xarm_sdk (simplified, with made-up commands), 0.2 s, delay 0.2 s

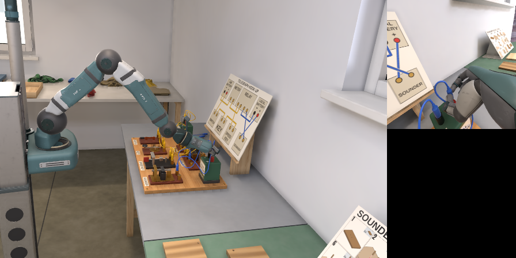R 707 -206 163, 74 30 -60, 39 -92 2, 2, tips 18 34 106, 19 57 108, 7 45 63. Base. Camera 38 -1443 755, 39 86 -33, 92 -39 7
arm.set_servo_cartesian([706.7, -206.3, 162.6, 178.2, -53.3, 24.2])
arm.set_gripper_position(17)
arm.move_thumb(18.1, 33.9, 106.3)
arm.move_index(18.9, 56.8, 108.2)
arm.move_middle(6.6, 44.8, 62.8)
base.move(0.0, 0.0, 0.0)

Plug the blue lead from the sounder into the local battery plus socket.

arm.set_servo_cartesian([706.6, -206.2, 159.9, 178.3, -53.3, 24.3])
arm.set_gripper_position(0)
arm.move_thumb(18.4, 42.9, 102.3)
arm.move_index(20.4, 48.0, 103.1)
arm.move_middle(6.6, 44.9, 62.9)
base.move(-0.1, 0.0, 0.0)
